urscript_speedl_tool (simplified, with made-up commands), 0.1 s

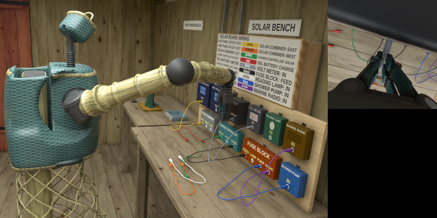R 364 468 1654, 4 100 2, 29 0 -96, 11. Base. Camera 726, 1 26 97, 100 -5 0

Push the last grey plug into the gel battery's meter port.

speedl(in_tool([-0.009, -0.001, 0.000, 0.00, 0.00, 0.00]), a=5)
rq_move(139)
set_base([0.000, 0.000, 0.00])
